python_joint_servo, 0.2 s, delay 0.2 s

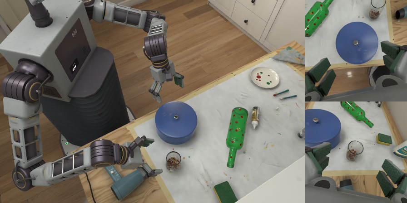R joints 1 41 11 128 -121 79 -8, 549 -317 174, 62 36 -69, 50 -87 0, 112. L joints 69 19 -59 106 -118 102 37, 541 -44 234, 28 -19 -94, -59 -81 0, 112. Torso joints 258. Camera 658 -592 1018, -18 52 -83, 96 27 -4
right.servo_j([0.016, 0.720, 0.199, 2.231, -2.118, 1.386, -0.140])
right.gripper.move(0.112)
left.servo_j([1.202, 0.333, -1.022, 1.846, -2.065, 1.786, 0.643])
left.gripper.move(0.112)
torso.move(0.258)

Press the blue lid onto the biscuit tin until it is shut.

finish()
